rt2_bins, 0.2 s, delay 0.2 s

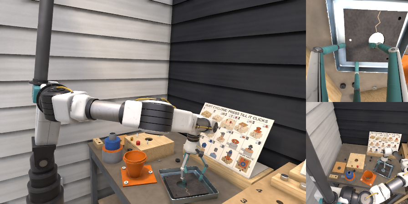R 608 -390 16, 0 0 -100, -67 74 0, 78, tips 0 -48 200, 40 23 199, -37 21 199. Base. Camera -25 -962 579, 55 81 -22, 83 -56 4

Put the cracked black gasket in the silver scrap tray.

0 128 128 128 128 128 128 141 128 121 129 135 134 129 125 130 128 128 128 128
